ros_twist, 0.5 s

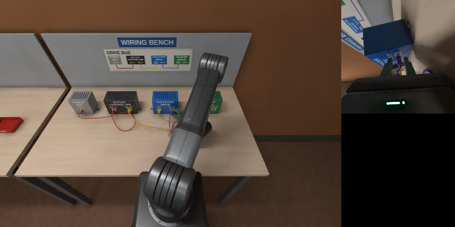R 575 -20 52, 68 71 -15, -20 -2 -98, 32. Base. Head 0 48. Camera -89 -1 777, 67 0 -74, 0 -100 0

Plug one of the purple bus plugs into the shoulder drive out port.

twist: {linear: {x: -0.003, y: -0.003, z: 0.001}, angular: {x: -0.19, y: -0.02, z: 0.04}}
gripper: {position: 0.032}
cmd_vel: {linear: {x: 0.000, y: 0.000}, angular: {z: 0.000}}
head: {pan: 0.00, tilt: 0.00}
